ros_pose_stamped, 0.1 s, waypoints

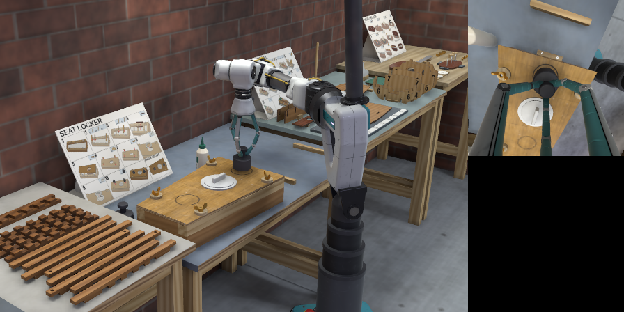R 317 -243 171, 0 0 -100, -50 87 0, 14, tips 0 -13 199, 12 7 200, -12 7 199. Base. Camera 671 1744 971, -15 -92 -37, -99 16 1
pose: {position: {x: 0.3172, y: -0.2427, z: 0.1708}, orientation: {x: -0.258, y: 0.966, z: 0.001, w: 0.000}}
gripper: {position: 0.0141}
thumb: {thumb_x: 0.0000, thumb_y: -0.0128, thumb_z: 0.1988}
index: {index_x: 0.0119, index_y: 0.0072, index_z: 0.1995}
middle: {middle_x: -0.0117, middle_y: 0.0072, middle_z: 0.1994}
base: {forward: 0.0000, left: 0.0000, turn_left: 0.000}

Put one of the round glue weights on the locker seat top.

pose: {position: {x: 0.3167, y: -0.2425, z: 0.1615}, orientation: {x: -0.253, y: 0.967, z: 0.001, w: 0.002}}
gripper: {position: 0.0137}
thumb: {thumb_x: 0.0000, thumb_y: 0.0052, thumb_z: 0.1928}
index: {index_x: -0.0146, index_y: -0.0092, index_z: 0.1861}
middle: {middle_x: 0.0147, middle_y: -0.0078, middle_z: 0.1868}
base: {forward: 0.0003, left: -0.0008, turn_left: 0.000}
